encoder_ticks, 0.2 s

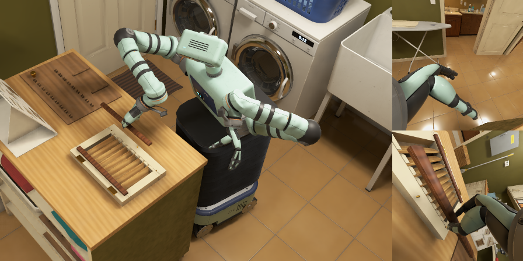R joints 135 39 -90 108 -142 114 -140, 523 -11 112, 8 -41 -91, 98 20 -1, 8, tips 13 24 104, 13 51 105, 6 37 53. L joints 91 132 -26 141 -129 133 -66, 370 399 255, 72 2 -69, 26 -93 25, 81, tips 13 10 103, 18 -89 104, 3 -89 105. Torso joints 100. Base. Camera 1101 1128 1505, -43 -52 -74, -83 55 10
3584,2493,1029,3279,436,3340,450,8,13,24,104,13,51,105,6,37,53,3087,3552,1752,3648,575,3566,1297,81,13,10,103,18,-89,104,3,-89,105,100,0,0,2048

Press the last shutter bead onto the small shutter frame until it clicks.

3593,2387,1025,3169,443,3331,449,0,16,38,100,15,39,101,6,37,54,3088,3552,1752,3648,575,3566,1297,81,13,10,103,18,-89,104,3,-89,105,100,0,0,2048
